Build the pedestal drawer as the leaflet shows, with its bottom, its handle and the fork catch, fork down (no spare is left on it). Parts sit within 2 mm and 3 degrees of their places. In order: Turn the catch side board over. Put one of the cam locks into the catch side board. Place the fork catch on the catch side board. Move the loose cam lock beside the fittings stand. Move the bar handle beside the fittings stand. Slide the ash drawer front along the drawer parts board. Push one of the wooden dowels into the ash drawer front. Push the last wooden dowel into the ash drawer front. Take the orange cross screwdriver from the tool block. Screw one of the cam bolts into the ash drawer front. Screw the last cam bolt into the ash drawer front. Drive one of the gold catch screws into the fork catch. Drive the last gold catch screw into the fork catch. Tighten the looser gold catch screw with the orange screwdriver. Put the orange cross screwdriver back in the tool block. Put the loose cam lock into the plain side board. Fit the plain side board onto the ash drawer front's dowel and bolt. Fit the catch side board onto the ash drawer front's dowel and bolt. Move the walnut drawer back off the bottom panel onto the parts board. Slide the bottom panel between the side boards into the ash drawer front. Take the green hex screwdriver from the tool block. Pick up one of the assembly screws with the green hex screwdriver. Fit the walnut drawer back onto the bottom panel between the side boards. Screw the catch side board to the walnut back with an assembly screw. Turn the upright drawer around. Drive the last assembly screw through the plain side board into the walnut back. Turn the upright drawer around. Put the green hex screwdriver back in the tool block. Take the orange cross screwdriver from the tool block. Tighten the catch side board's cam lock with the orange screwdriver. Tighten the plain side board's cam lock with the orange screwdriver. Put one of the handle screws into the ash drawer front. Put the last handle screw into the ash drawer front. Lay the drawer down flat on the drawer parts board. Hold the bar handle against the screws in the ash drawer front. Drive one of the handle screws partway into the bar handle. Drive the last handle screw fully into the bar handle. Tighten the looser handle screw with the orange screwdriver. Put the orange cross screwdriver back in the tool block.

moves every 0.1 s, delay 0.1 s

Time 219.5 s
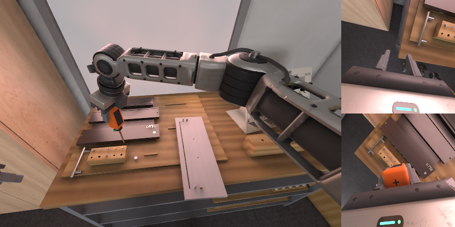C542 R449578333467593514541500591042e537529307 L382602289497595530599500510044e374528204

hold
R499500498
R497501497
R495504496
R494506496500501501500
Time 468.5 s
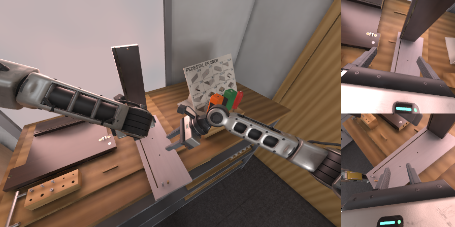C542 R499606325428569503504500600044e597572283 L463593335469572562590500544110e418518292

L476503496
L489502498
L497501499
L500500500
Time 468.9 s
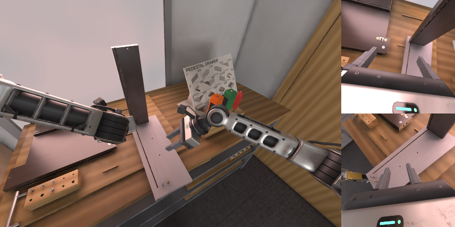C542 R499606325428569503504500600044e597573283 L452594333469572562590500544110e408518287

hold
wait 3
R499501500
hold
hold
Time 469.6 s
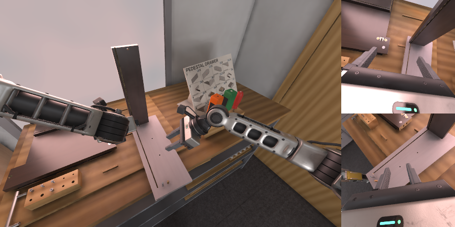C542 R498606325428569503504500600044e597573283 L452594333469572562590501544110e408518287

hold
B500500503
B500500510
B500500521
L499500500 B500500532
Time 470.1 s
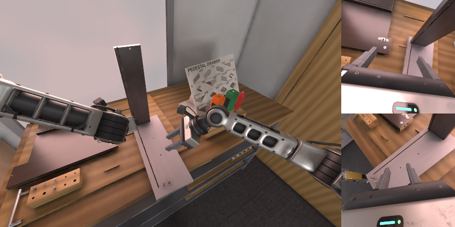C542 R498606325428569503504500600044e598573282 L452594333469572562590501544110e408518288

B500500543
R499500500 L499500499 B500500552
B500500560
L499500500 B500500566
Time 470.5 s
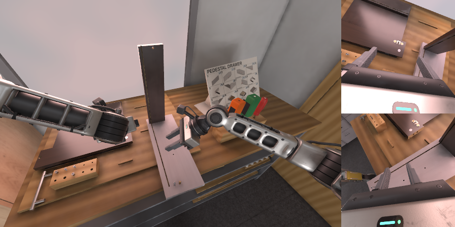C542 R498606325428569503504500600044e598573280 L452594333469572562590501544110e409518289

B500500571
B500500575
R499500499 B500500577
B500500577
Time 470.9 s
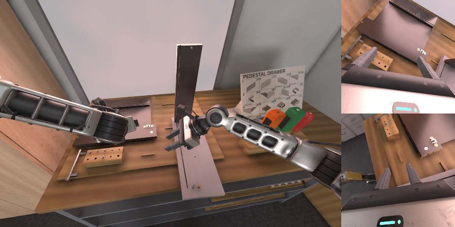C542 R498606325428569503504500600044e599573280 L451594333469572562590500544110e410518289

L500500499 B500500576
B500500573
L500500500 B500500569
B500500563
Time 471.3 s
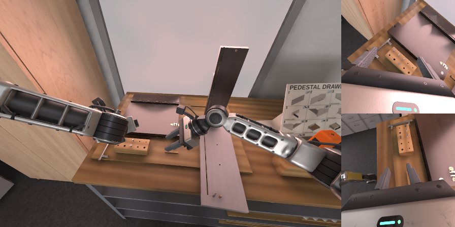C542 R498606325428569503504500600044e597573283 L451594332469572562590500544110e407518287

B500500555
R501499500 B500500546
L501500500 B500500537
R501500501 B500500527
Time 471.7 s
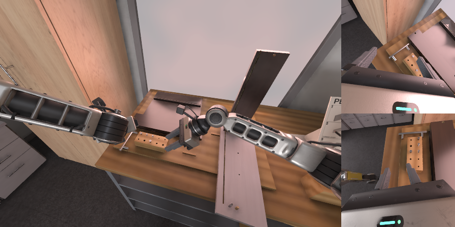C542 R498606325428569503504500600044e597573283 L452594333469572562590500544110e408518287

B500500516
R501500500 L501500501
hold
L501500500
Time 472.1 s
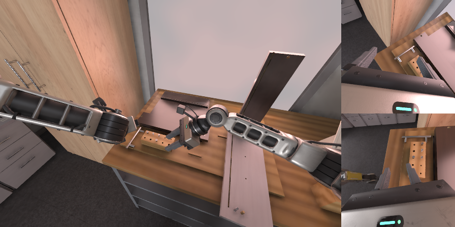C542 R498606325428569503504500600044e597573283 L452594333469572562590500544110e408518287

hold
hold
R502501508500502498540
R504503519499504496540
R506505533498506492539
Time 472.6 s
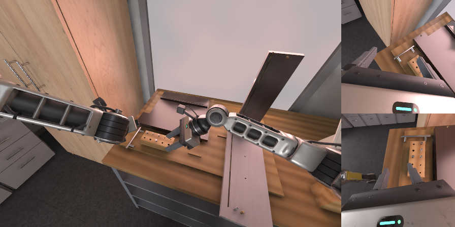C542 R499606327430571504506500600080e596572284 L452594333469572562590501544110e408518287

R508507545498508489500
R510508551498510488500
R511509552498511488500
R511508551498510487500
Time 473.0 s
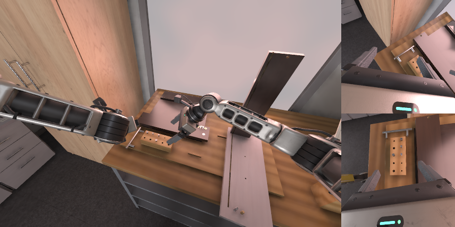C542 R503609347443581510519502598104e585568294 L452594333469572562590501544110e408518287

R511507548498509488500
R508505537499508491500
R505504523500505494500
R503502511
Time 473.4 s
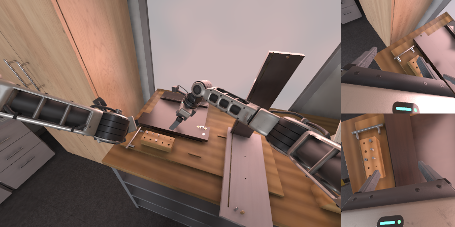C542 R507612365457589513531501595104e573563301 L452594333469572562590501544110e408518287

R501500503500501499500
hold
R500500500
R500502500
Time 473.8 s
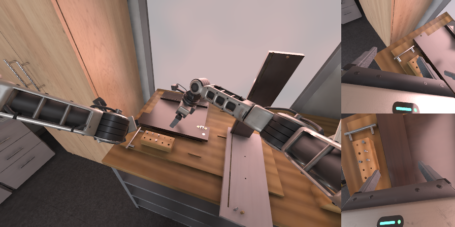C542 R507612367459590514532500595104e573562301 L452594333469572562590501544110e408518287

R501507501
R501513501
R501522500501500500500
R501527500
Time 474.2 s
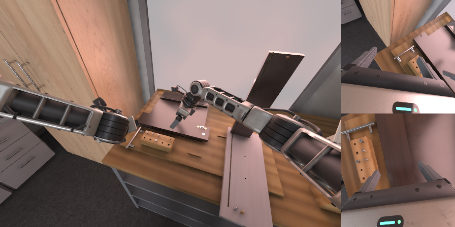C542 R507615367459590514532500595104e572563301 L452594333469572562590501544110e408518287

R501525500
R500519500
R500512500
R500507500
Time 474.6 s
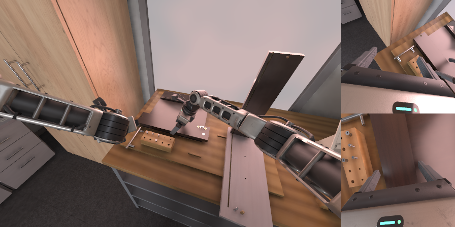C542 R508626367459590514532500595104e569568299 L452594333469572562590501544110e408518287

hold
hold
R500500500500500500462
R500500500
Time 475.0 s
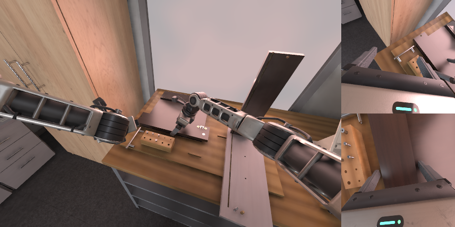C542 R508628367459590515532499595104e569568299 L452594333469572562590501544110e408518287

hold
hold
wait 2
R500492500 L501500500498502500500
R500482500e507492503 L503499499495504500500
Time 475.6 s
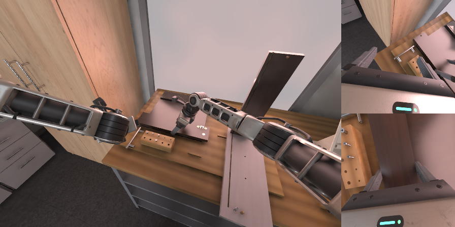C542 R508628367459590515532499595086e569568299 L452594333469572562590501544110e408518287

R499466500501499502500e512487505 L505498498492507500500
R499454498501498504500 L507499496489510501500
R498448497501498507500 L507499496487511501500
R497446496501497510500 L507499496486511501500
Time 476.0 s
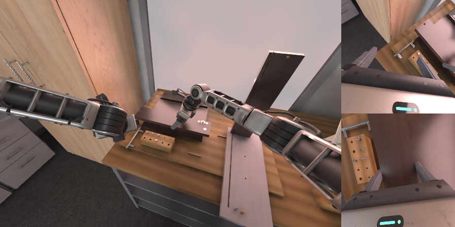C542 R508615367457589514531500595086e574564300 L454594332475579556594506534110e407515286

R496446496501496511500 L508498496486512500500
R496445495501496512500 L508498497487513499500
R496445494501496512500 L508498496488514498500
R496445495501496512500e510487501 L508498496489514497500
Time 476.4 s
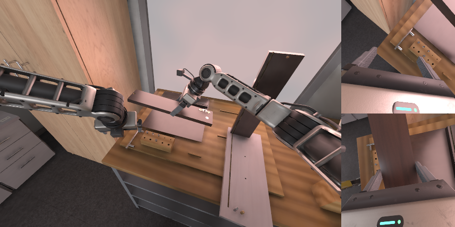C542 R506591365443581513526503597086e580559301 L457593330484589542598511515110e405513284

R496445495501496512500 L508497496490514497500e496496496
R497445494502496512500 L508497496490514496500
R497445494502496512500 L509497496490515496500
R496445495501496512500 L509498496491515495500
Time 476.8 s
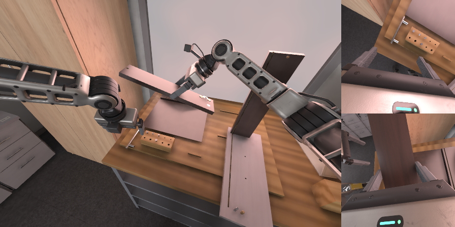C542 R504567362428569510519505598086e583554301 L461592329496596529599507492110e404512282

R496445495501496512500 L508498496493515494500
R497444494501496512500 L508497496494515493500
R497444493501496512500 L509496496494515492500
R496446492502496513500e498486504 L509496497494515492500
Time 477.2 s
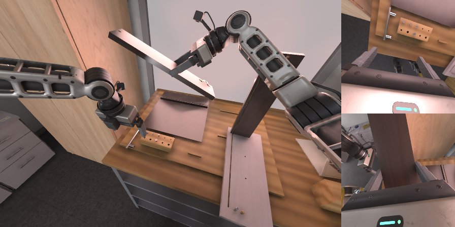C542 R503543360417555507512506599086e583548303 L465591327510598517595496469110e401515281

R495456486502496512500 L509497497495515492500
R494466477501496512500 L509496496497515491500
R491479465501496512500 L509496496498514490500
R489490455501496512500 L509495497499514489500e494510497
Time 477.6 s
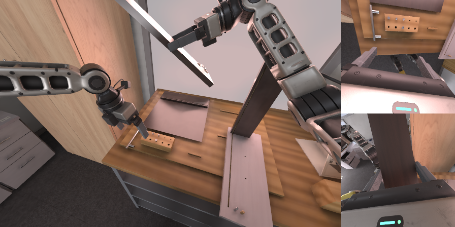C542 R501523353408539502505505600086e583546304 L469589325525597505584481449110e399519280

R488500453501496512500 L510495497500514488500e495508497
R490507457501496512500 L510496497501513488500e496511498
R492521465501495512500 L510495497502513488500
R493532473501495511500 L509495497503512488500
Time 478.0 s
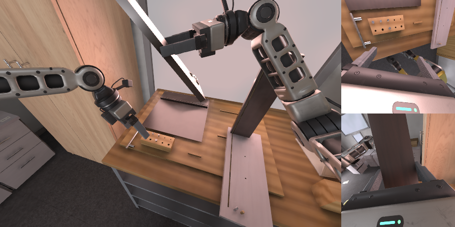C542 R496523334402521498498504600086e588558297 L473587324542591498567467433110e396524279

R495539480501496511500 L509495498504511487500
R496539483501497511500 L510495498505511487500
R497531488501497508500 L510494498506510487500
R498519492501498505500 L510494498507510486500
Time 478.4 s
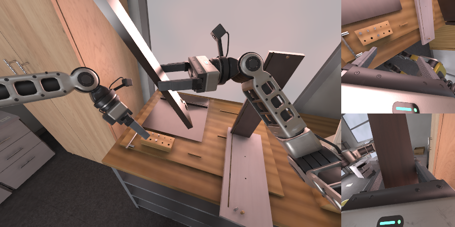C542 R494538324400504492492501600086e589577285 L477585323558581494547461421110e394530277

R499509496 L509494498508509486500
R499503499 L509494499509507487500
L510494499510506487500
L510494498511506487500
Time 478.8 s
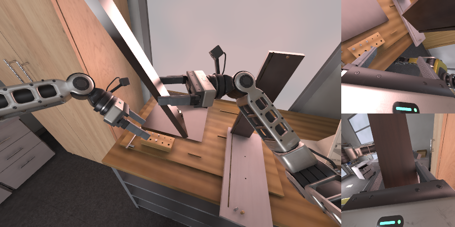C542 R493544322400500490490500600086e588582281 L481582323573568494528463411110e391537274

L509494499512505487500e495512492
L509493499512504488500
L509493499513503489500
L509493499514501489500
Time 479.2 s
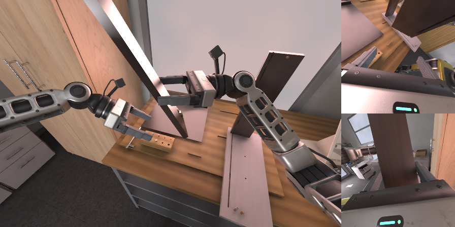C542 R493544322401500490490500600086e588582281 L486579322584554499514476404110e389543271

L508494500514500489500
L507494500513500490500
L505496499510500493500
L504497499507500496500
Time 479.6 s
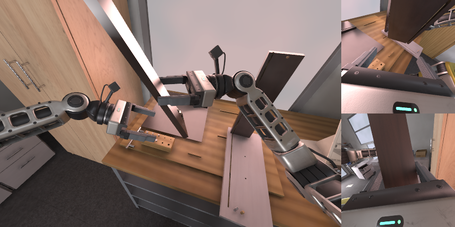C542 R493544322401501490490500600086e588582281 L490576322592538508510496401110e388551266

L502499500503500498500
hold
hold
hold
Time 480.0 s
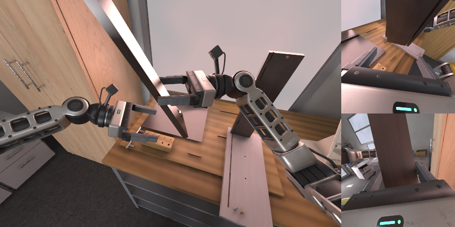C542 R493544322400500490490500600086e588582281 L490576322593535510510500401110e388552266

L505497500
L512494501
L519490501
L524487502500501499500e511492517
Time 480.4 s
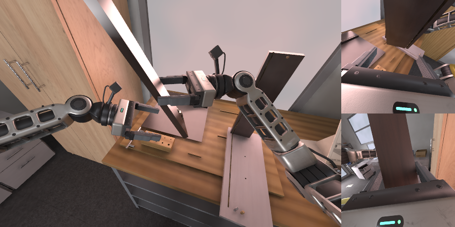C542 R493544322400501490490500600086e588582281 L494574322593535510511500401110e389552268

L525488502
L522489502501500500500
L517491502
L512493501
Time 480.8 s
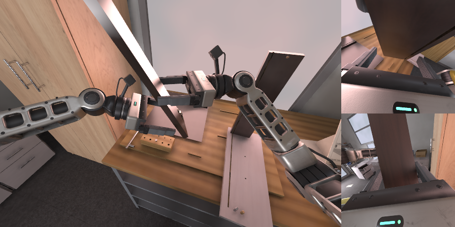C542 R493544322401500490490500600086e588582281 L505569323594534509510501400110e395548276

L507496501
L505498500
hold
hold
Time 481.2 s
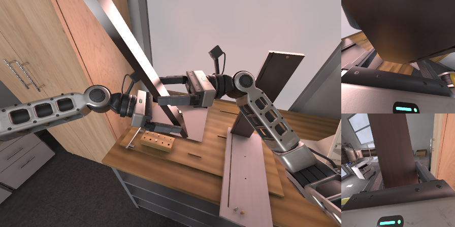C542 R493544322401500490490500600086e588582281 L507568323594534509510501400110e396547277

L500499500500500500460
L500500500500500500460
L500500500500500500468
R500499500500500501500
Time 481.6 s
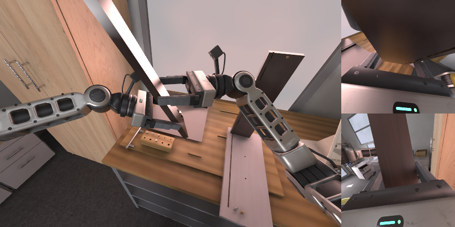C542 R493544322401500490490500599086e588582281 L507567324594534509510501400087e396547277

hold
hold
R500499500500500500523
hold
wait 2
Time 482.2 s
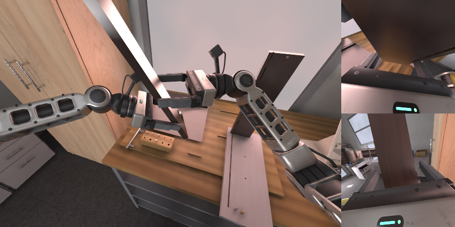C542 R493544322400500490490500600109e588581281 L507568323594534509510500400087e396547277

R504499500
R511496501
R520490502e513493498
R530485502e518490497
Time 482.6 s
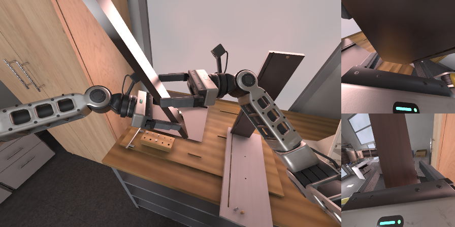C542 R496542323400500490490500600109e591580281 L507568323594534509510501400087e396547277

R532485502e517490497
R524488502
R514492502
hold
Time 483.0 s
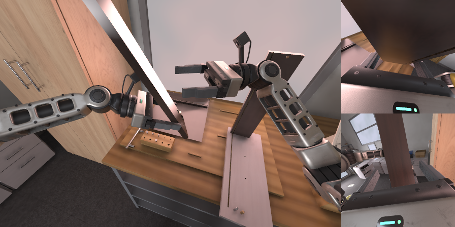C542 R508537324400500490490500600109e596577280 L507568323594534509510501400087e396547277

hold
hold
B500500497
B500500489
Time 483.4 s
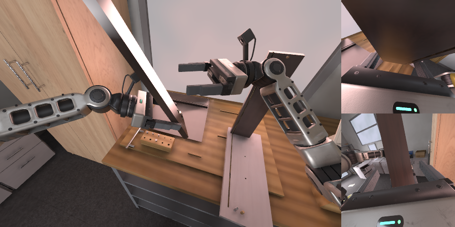C542 R509536324401500490490500599109e596577280 L507568323594534509510501400087e396547277

B500500477
R501500500 B500500465
R502500500 B500500454
L501499500 B500500444
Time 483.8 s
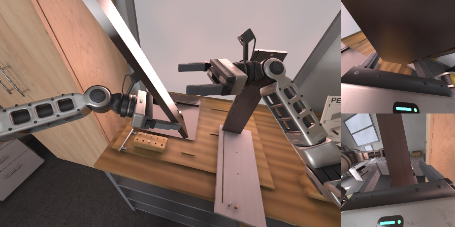C542 R509536324401500490490500599109e596577279 L507568323594534509510501400087e396547277

R501500499 B500500437
B500500431
B500500427
B500500424
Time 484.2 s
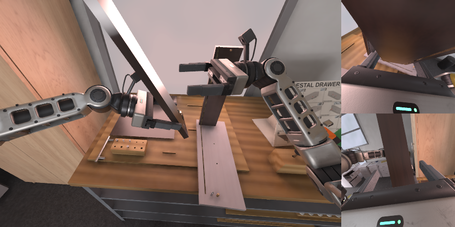C542 R509536324400500490490500600109e595577282 L507568324594534509510501400087e395547274

B500500424
B500500426
B500500430
B500500436
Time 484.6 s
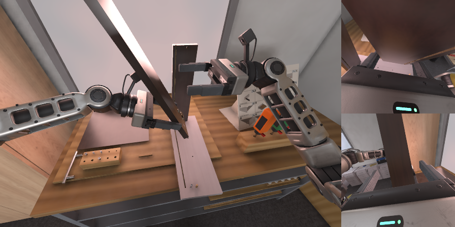C542 R509536324400500490490500600109e596577279 L507568324594534509510501400087e396547278

B500500444
B500500453
B500500463
R499500500 B500500475
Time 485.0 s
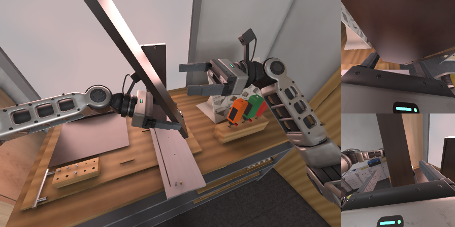C542 R509536324400500490490500600109e595577281 L507568324594534509510501400087e395547276

B500500487
R498500500 L498500500
hold
hold
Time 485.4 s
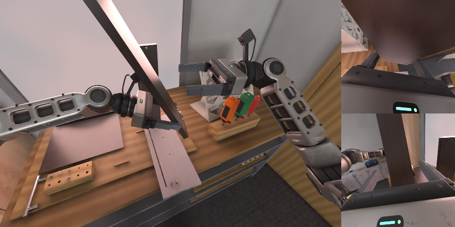C542 R509536324401500490490500599109e596577279 L507568324594534509510501400087e396547278

hold
hold
R502506505499501498460 L500502497501503501500
R505513512498502497460 L501504494501506502500
R509523521497503494460 L502507491502510504500
